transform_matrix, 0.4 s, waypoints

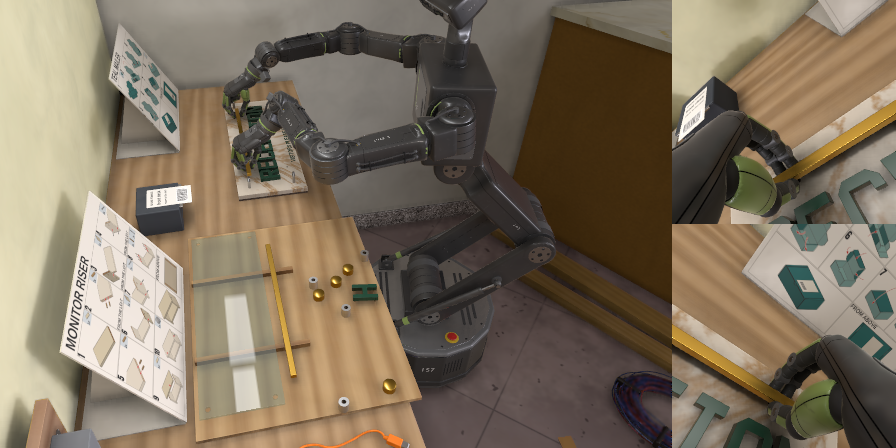R 666 -252 41, 5 1 -100, 97 22 5, 7, tips 16 36 124, 24 58 125, 7 58 125, -10 43 56, -22 42 51. L 593 51 43, 5 1 -100, -97 -24 -5, 7, tips 15 -35 124, 23 -57 126, 6 -57 125, -10 -43 56, -22 -42 51. Base. Camera 331 1415 984, 0 -76 -65, -100 -1 1
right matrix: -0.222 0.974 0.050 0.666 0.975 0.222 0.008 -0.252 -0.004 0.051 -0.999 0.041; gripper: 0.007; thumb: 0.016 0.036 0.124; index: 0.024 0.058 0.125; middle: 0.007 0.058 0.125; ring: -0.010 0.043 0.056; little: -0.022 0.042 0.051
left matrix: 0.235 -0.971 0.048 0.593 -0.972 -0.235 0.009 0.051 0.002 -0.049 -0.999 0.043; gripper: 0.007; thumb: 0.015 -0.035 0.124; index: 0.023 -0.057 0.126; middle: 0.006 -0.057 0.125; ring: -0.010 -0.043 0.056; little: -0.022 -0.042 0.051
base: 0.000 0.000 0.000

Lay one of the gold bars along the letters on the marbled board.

right matrix: -0.222 0.974 0.051 0.667 0.975 0.222 0.008 -0.252 -0.003 0.051 -0.999 0.039; gripper: 0.000; thumb: 0.018 0.054 0.117; index: 0.022 0.048 0.121; middle: 0.006 0.049 0.120; ring: -0.010 0.044 0.055; little: -0.021 0.042 0.051
left matrix: 0.235 -0.971 0.047 0.594 -0.972 -0.234 0.017 0.051 -0.006 -0.050 -0.999 0.040; gripper: 0.000; thumb: 0.016 -0.054 0.117; index: 0.022 -0.047 0.122; middle: 0.005 -0.048 0.121; ring: -0.010 -0.043 0.055
